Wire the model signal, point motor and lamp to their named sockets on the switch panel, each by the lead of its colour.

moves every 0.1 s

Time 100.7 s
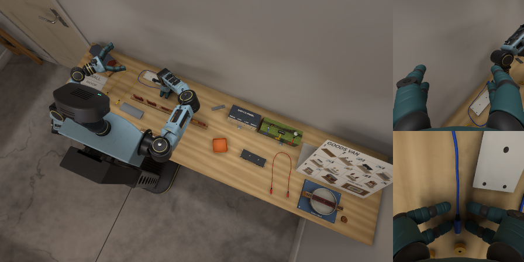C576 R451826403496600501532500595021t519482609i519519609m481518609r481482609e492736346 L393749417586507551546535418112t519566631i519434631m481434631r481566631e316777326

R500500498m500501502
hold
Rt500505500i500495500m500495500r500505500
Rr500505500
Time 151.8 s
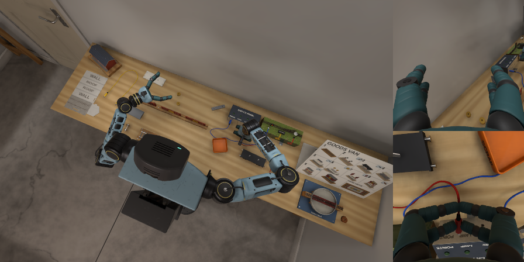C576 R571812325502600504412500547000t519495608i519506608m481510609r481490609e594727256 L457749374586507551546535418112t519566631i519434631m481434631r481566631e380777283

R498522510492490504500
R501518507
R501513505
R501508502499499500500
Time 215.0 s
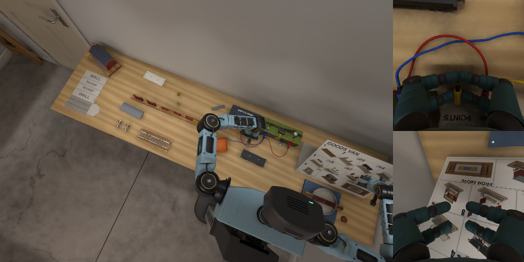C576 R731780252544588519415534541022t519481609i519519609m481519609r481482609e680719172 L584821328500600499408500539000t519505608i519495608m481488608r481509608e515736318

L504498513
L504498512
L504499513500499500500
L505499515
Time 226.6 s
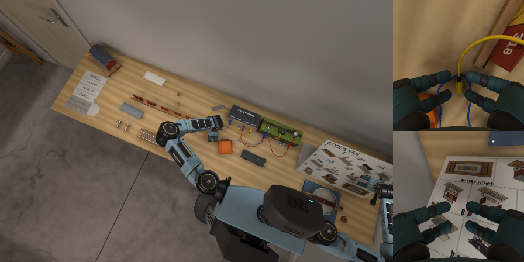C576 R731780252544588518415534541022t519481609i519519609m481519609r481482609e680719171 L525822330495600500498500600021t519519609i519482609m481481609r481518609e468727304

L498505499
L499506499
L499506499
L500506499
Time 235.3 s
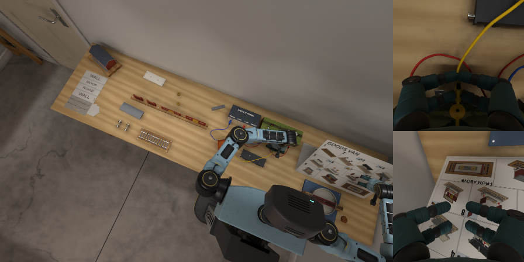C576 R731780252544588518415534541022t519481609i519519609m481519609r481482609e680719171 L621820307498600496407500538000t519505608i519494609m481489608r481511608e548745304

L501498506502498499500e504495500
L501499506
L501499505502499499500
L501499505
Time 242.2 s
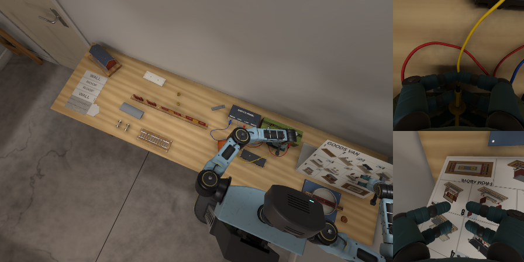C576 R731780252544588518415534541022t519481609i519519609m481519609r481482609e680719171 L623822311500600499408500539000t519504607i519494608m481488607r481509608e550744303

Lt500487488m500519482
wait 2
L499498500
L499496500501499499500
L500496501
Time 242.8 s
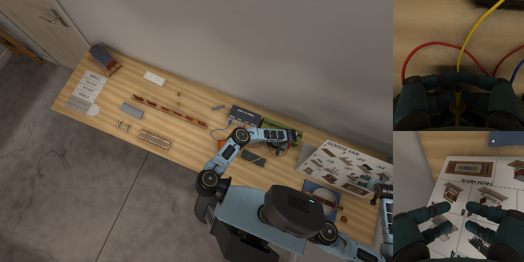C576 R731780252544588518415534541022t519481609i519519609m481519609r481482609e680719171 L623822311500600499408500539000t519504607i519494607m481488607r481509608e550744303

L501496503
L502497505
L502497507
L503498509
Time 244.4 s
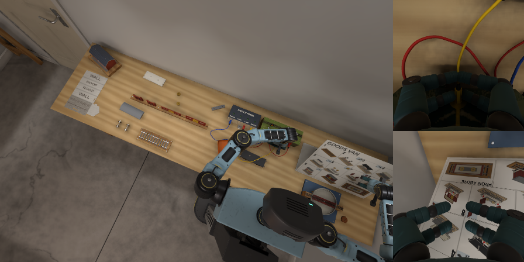C576 R730780251544588519415534541022t519481609i519519609m481519609r481482609e680719172 L624821313501600500408501538000t519504607i519494607m481489607r481510610e552744301

L499498503
L499498503
hold
hold
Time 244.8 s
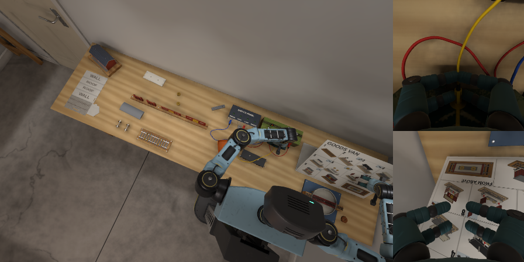C576 R731780252544588518415534541022t519481609i519519609m481519609r481482609e680719172 L624821313501600500408501538000t519504607i519494607m481489607r481510610e551744302

hold
L498498500
L497498497i500520480
L497498496t500492493i500514486m500514488r500482482
Lt500503499i500502496m500505497r500494493
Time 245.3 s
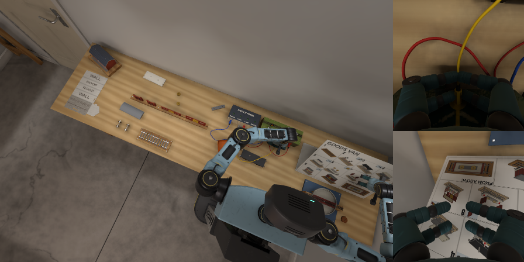C576 R731780253544588518415534541022t519481609i519519609m481519609r481482609e680719172 L624821312500600500408500538000t519504607i519494607m481489607r481510610e550744302

Lt500511502i500491501m500497502r500504498
L497498497t500512503i500490502m500496503r500506499
Lt500511503i500489502m500496502r500505499
Lt500504502i500493502m500497502r500504500
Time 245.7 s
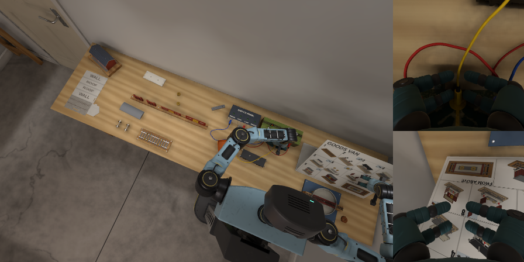C576 R731780252544588519415534541022t519481609i519519609m481519609r481482609e680719171 L624821312500600500408500538016t519517609i519484609m481485609r481515609e550744303

Lt500501500i500498500m500499500r500501500
L499499500t500502500i500498500m500497500r500503500
L499496500r500502500
L499491500
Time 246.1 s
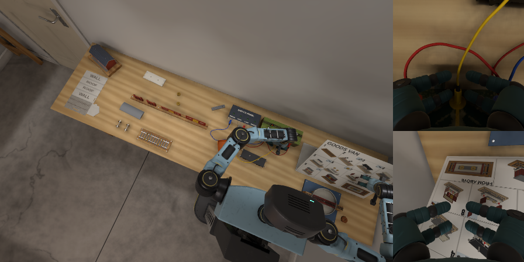C576 R731780253544588518415534541022t519481609i519519609m481519609r481482609e680719171 L624821312500600499408500538020t519518609i519482609m481483609r481518609e550744303

L497483497
L496474493
L494465488500500499500e490482514
L492457484501500497500
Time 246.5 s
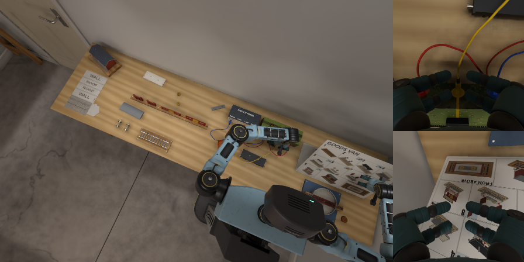C576 R731780252544588518415534541022t519481609i519519609m481519609r481482609e680719171 L623812310501600500408501538021t519519609i519482609m481481609r481518609e548741306

L490452480503500494500
L489449478504500490500
L489448477506500486500
L490448477507500482500
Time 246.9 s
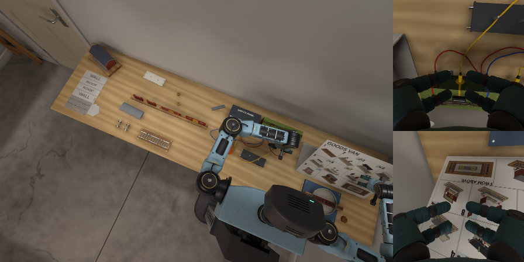C576 R731780252544588518415534541022t519481609i519519609m481519609r481482609e680719171 L620795303513599506408510538021t519519609i519482609m481481609r481518609e539734313

L491449477508500479500
L491451477508500478500
L492455479508500480500
L493460481507501482500e480487507
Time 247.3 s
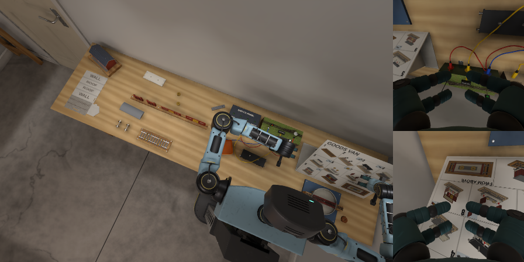C576 R731780252544588518415534541022t519481609i519519609m481519609r481482609e680719171 L618779296536592515413527540021t519519609i519482609m481481609r481518609e529729317

L494470486505501486500e485488505
L495479490503501490500e490491503
L497488494e496496501
Le499500500
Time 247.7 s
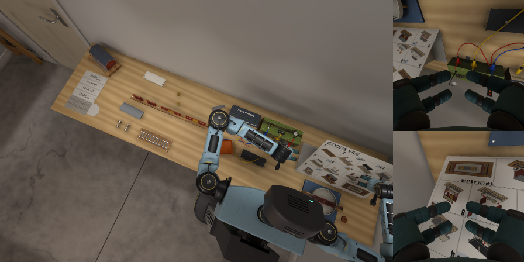C576 R731780252544588518415534541022t519481609i519519609m481519609r481482609e680719171 L618772293546587518416535542021t519519609i519482609m481481609r481518609e524726318

hold
hold
hold
hold
L494502503500500501500
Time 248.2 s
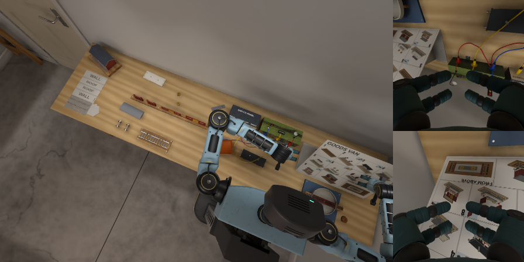C576 R731780252544588518415534541022t519481609i519519609m481519609r481482609e680718171 L618772293546587518416535542021t519519609i519482609m481481609r481518609e524726318

L489506507499500502500
L479512515497500505500
L470517522495500507500
L460523531494500509500
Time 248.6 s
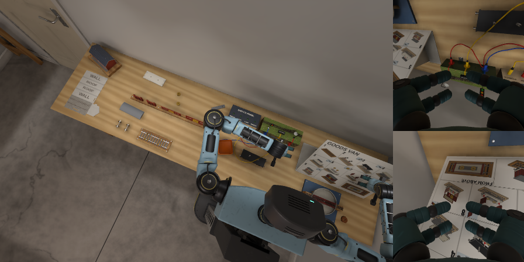C576 R731780252544588518415534541022t519481609i519519609m481519609r481482609e680718171 L612776297542589516415533541021t519519609i519482609m481481609r481518609e519727319

L454528536493501510500
L450531538492501511500
L449531539492501512500
L449531540492500513500
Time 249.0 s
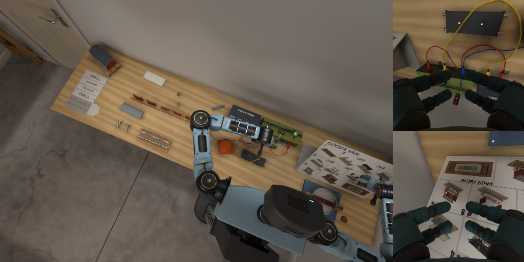C576 R731780252544588518415534541022t519481609i519519609m481519609r481482609e680718171 L595787311530595506412525539021t519519609i519482609m481481609r481518609e504730319

L449531540492500513500e469503495
L452532539492500512500e474503495
L455532537493501511500e481502496
L462533533494501509500
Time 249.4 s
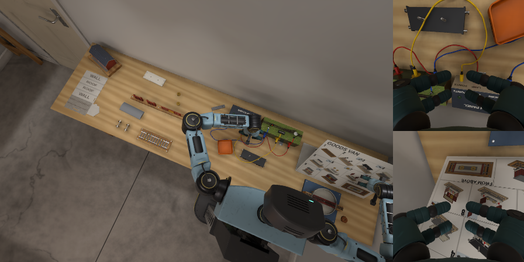C576 R731780252544588518415534541022t519481609i519519609m481519609r481482609e680719171 L579798323517598497409517538021t519519609i519482609m481481609r481518609e495731317

L471533529496500506500
L481532524498500504500
L488528519
L493522512500500501500
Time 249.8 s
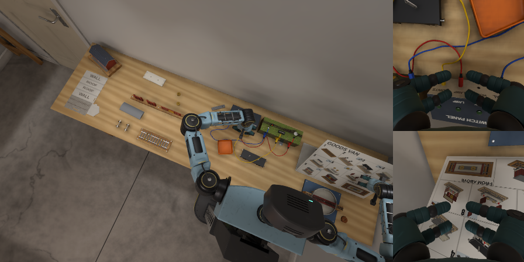C576 R731780252544588518415534541022t519481609i519519609m481519609r481482609e680719171 L573808331512599494409514538021t519519609i519482609m481481609r481518609e493734316

L496515508
hold
hold
L499501500
hold
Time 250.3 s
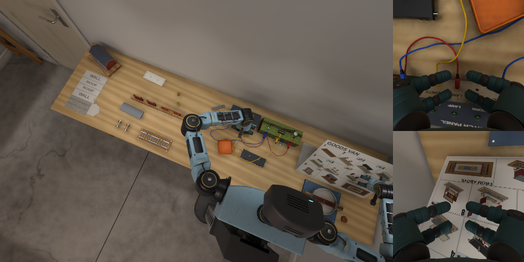C576 R731780252544588518415534541022t519481609i519519609m481519609r481482609e680719171 L572811333512599494408514538021t519519609i519482609m481481609r481518609e494736316

hold
hold
L499502499
L500505500
L501510500
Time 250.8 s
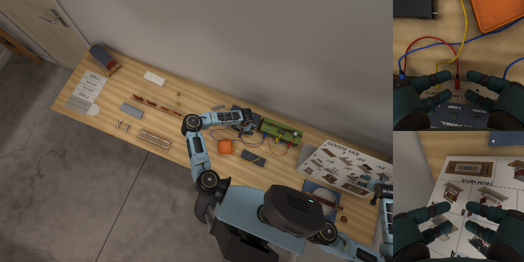C576 R731780252544588518415534541022t519481609i519519609m481519609r481482609e680719171 L572812333512599494408514538021t519519609i519482609m481481609r481518609e494736316

L502514500
L503516500
L502515499
L501513499
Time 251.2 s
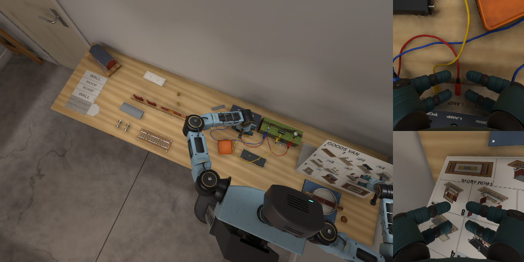C576 R731780252544588518415534541022t519481609i519519609m481519609r481482609e680719171 L573816333512599494408514538021t519519609i519482609m481481609r481518609e496739316

L501512499t500499500i500501500m500501500
L501510499500501499500t500497498i500504498m500505497r500496498
L500507499t500499500i500501500m500501500r500499500
L499504499t500497498i500505497m500505497r500495497
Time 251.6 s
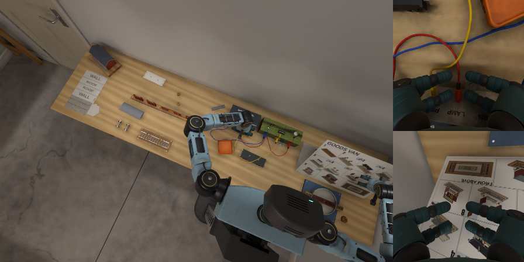C576 R731780252544588518415534541022t519481609i519519609m481519609r481482609e680719171 L574820333513599494409514538017t519517608i519484608m481484608r481517608e498740316

L499502499500500500500t500500501i500500501m500500501r500500501
Lt500498498i500504498m500504498r500496498
Lt500496501i500503501m500503501r500497501
Li500504501m500504501r500496501
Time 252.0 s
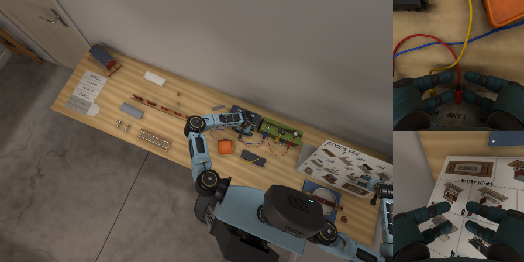C576 R731780252544588518415534541022t519481609i519519609m481519609r481482609e680719171 L574821333513599494409514538013t519515608i519486608m481487608r481514607e498741316

Lt500496501i500503501m500504501r500497501
Lt500495501i500504501m500498501r500502501
Lt500495500i500504500m500498500r500502500
Lt500495500i500505500
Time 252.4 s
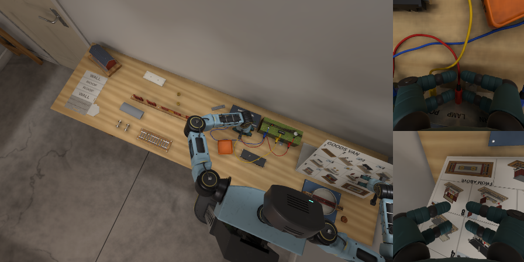C576 R731780252544588518415534541022t519481609i519519609m481519609r481482609e680719171 L574821333513599494409514538003t519509609i519490609m481487609r481514609e498741316

Lt500495500i500505500
Lt500498499i500502499m500503499r500497499
Lt500494495i500509493m500512493r500488493
Lt500489489i500516484m500519485r500481485
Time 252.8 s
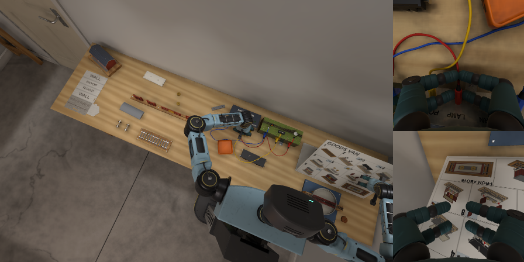C576 R731780252544588518415534541022t519481609i519519609m481519609r481482609e680719171 L574821333513599494409514538000t519506609i519493609m481487609r481513609e498741316

Lt500487487i500519480m500521480r500480481
Lt500487488i500519481m500520481r500481482
Lm500519482
Lr500481483
hold
L498499500
L498499501
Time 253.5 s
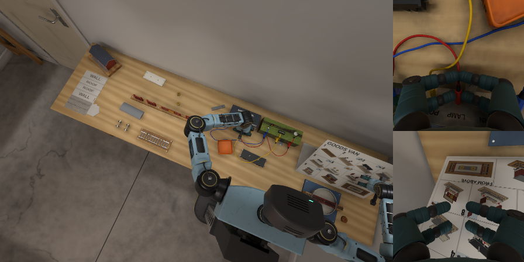C576 R731780252544588518415534541022t519481609i519519609m481519609r481482609e680719171 L574821333513599494409514538000t519506608i519494608m481489608r481511607e498741316

hold
L499499503
L500499504
L501500505
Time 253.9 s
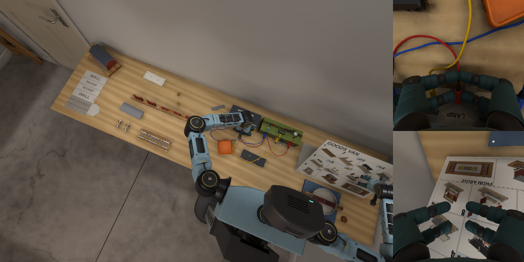C576 R731780252544588518415534541022t519481609i519519609m481519609r481482609e680719171 L574821333512599494409514539000t519506608i519494608m481489608r481510607e498741316

L501500506
L501500506
hold
L500499504
